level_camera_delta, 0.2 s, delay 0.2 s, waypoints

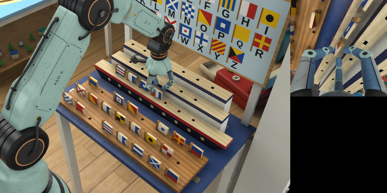R 68 856 953, 3 100 4, 68 -5 74, 30, tips 0 -24 146, 19 12 145, -19 12 145. Base. Camera 1733, 2 69 72, 100 -2 0

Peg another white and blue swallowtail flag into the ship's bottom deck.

R463501429500501501505t500499501i503501501m497501501 B500500500
